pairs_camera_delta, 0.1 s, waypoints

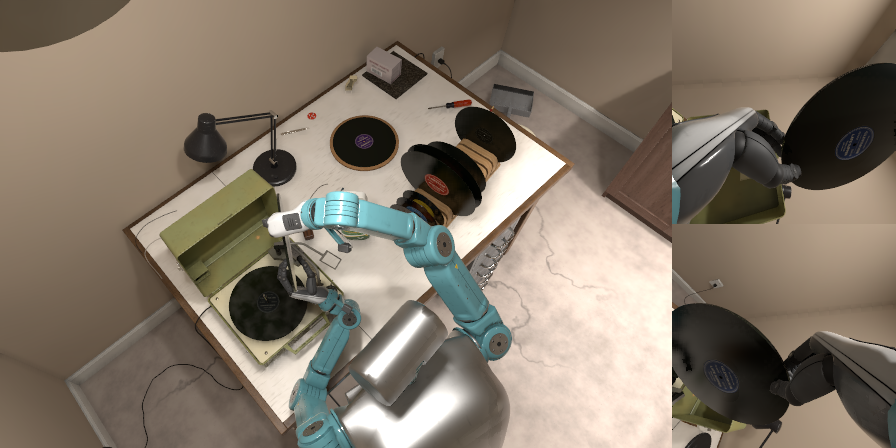R -127 -5 1179, -21 -11 97, -95 25 -18, 0, tips 16 38 123, 20 53 125, 5 52 125. L -116 105 1376, -28 -94 -22, 96 -29 1, 24, tips 15 -27 124, 21 -66 125, 4 -66 125. Base. Camera 1609, -5 -49 -87

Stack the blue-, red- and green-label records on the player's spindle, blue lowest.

R: position x=+1 y=+0 z=-2 rotation rx=+0.1 ry=+0.2 rz=+0.4 thumb thumb_x=+1 thumb_y=+29 thumb_z=-14 index index_x=-1 index_y=-21 index_z=-11 middle middle_x=+0 middle_y=-10 middle_z=-6 | L: position x=+0 y=+1 z=+0 rotation rx=+0.0 ry=+0.0 rz=+0.1 grip=-10 thumb thumb_x=+0 thumb_y=-6 thumb_z=+0 index index_x=+0 index_y=+4 index_z=+0 middle middle_x=+0 middle_y=+5 middle_z=+0 | base forward=+0 left=+1 turn_left=+0.0
